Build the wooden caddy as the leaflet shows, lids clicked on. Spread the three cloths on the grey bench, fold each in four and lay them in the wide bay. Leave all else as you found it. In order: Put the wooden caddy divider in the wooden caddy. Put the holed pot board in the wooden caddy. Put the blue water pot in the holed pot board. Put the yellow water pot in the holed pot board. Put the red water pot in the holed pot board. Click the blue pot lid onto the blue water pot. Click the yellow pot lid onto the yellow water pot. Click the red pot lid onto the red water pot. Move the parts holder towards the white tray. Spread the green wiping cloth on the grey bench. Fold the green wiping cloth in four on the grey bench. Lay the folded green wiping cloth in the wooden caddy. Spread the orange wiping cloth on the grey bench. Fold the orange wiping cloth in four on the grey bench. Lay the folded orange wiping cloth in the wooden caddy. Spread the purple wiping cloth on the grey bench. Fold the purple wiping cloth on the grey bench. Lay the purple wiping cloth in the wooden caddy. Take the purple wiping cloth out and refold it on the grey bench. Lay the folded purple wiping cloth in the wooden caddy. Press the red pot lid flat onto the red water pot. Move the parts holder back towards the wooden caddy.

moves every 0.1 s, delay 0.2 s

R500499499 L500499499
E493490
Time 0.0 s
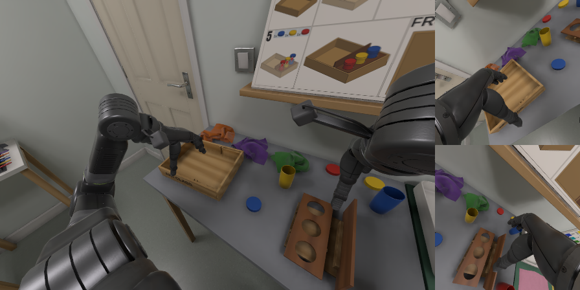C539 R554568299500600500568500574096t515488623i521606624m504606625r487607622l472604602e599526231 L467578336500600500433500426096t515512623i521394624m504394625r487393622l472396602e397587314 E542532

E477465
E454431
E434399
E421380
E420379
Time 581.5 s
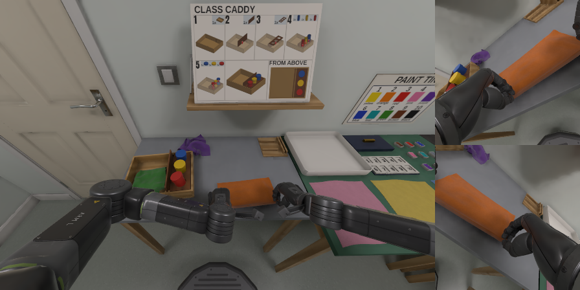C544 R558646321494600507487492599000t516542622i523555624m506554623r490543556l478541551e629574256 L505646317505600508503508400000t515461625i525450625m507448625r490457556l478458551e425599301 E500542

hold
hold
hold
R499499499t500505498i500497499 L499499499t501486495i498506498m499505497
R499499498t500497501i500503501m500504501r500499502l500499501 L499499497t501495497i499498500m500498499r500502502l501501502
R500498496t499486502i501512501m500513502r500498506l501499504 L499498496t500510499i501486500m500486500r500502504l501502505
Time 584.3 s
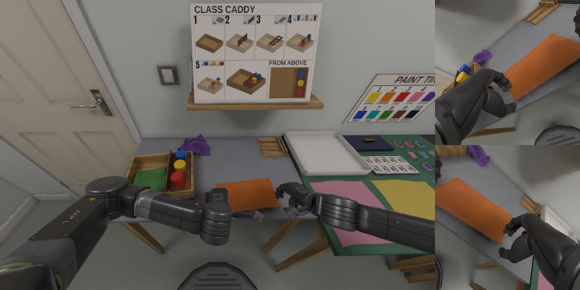C544 R560639317494600505485495599036t515521624i524572625m506572625r490540566l479540559e631568251 L503639313505600506501506400036t515479625i524427626m506428626r490460566l479461559e423597302 E500542

R493495501500487498500 L502496511499514500500
R493495501500486499500 L502496511499514499500
R494495502500485499500 L502495511499514499500
R494496501500485498500 L502495510499514500500e488484504
R493495501501486498500 L503495511499515500500
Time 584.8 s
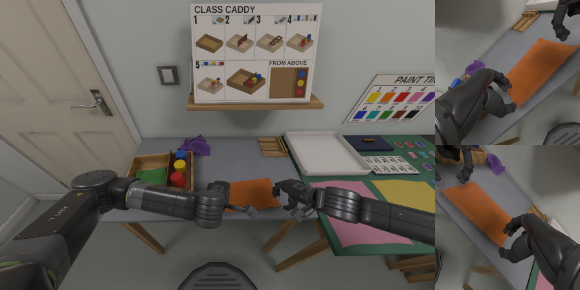C544 R558637318496600504466495594036t515521624i524572625m506572625r490540566l479540559e632566252 L504637317506600503481504402036t515479625i524427626m506428626r490460566l479461559e417591304 E500542

R493495501501485499500 L502495511499515500500
R493495501500484499500 L502495511499515499500
R492495501500485498500 L503495511499515499500
R492495501500485498500 L503495512499516500500
R493495501500484498500 L503495512499516500500
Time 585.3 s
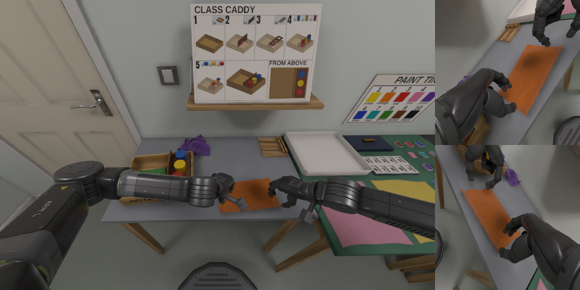C544 R555635318498600503440496580036t515521624i524572625m506572625r490540566l479540559e631565253 L506635323506600499454502411036t515479625i524427626m506428626r490460566l479461559e412584305 E500542

R493495501500484498500 L503495512499516500500
R492495501501484498500e498496510 L503496511499515500500
R492496501501485499500 L504496511499515499500
R491499500501486499500 L506499509500514499500e504489505
R489501498501487500500 L508500508500512500500e508490506
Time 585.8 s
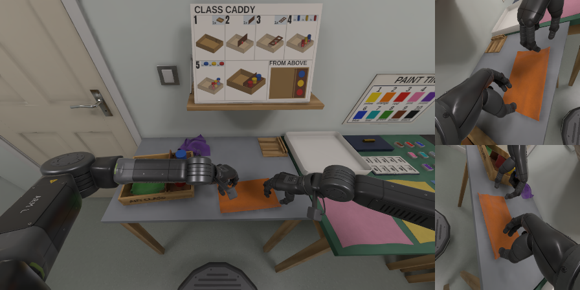C544 R551633319500600503420498560036t515521624i524572625m506572625r490540566l479540559e630565258 L508633329505600496431500428036t515479625i524427626m506428626r490460566l479461559e410577307 E500542

R489502498501488500500 L510502507500511500500e510493506
R489502498501488500500 L510502507501511500500
R489502498501488499500 L509503507501511500500
R489502498501488499500 L509501506501511500500
R489502498501489500500 L509501507501511499500
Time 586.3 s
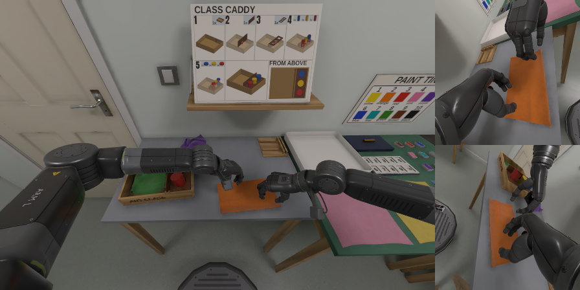C544 R547634319500600505408498540036t515521624i524572625m506572625r490540566l479540559e628565263 L513634334504600495416500445036t515479625i524427626m506428626r490460566l479461559e414573310 E500542

R489502499500489500500 L509502506501511499500
R489502498501489500500 L509502506501510500500
R490501498501489500500 L509501506501510500500
R490501498501489500500 L509501506500510500500
R490501499501489500500 L508502506500510500500
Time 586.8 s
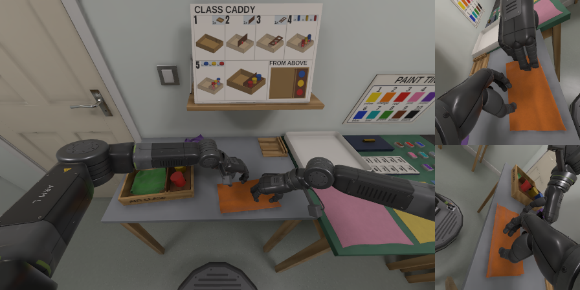C544 R541635318499600506402498520036t515521624i524572625m506572625r490540566l479540559e626568269 L518635338503600495407501463036t515479625i524427626m506428626r490460566l479461559e420572312 E500542

R489502498501489500500 L508502506501510500500
R490502498501490500500 L508502506501510500500
R490501498500491500500 L507502505501510500500
R491501498500491500500 L507501504501509500500
R493503499501493500500 L506503503501506500500
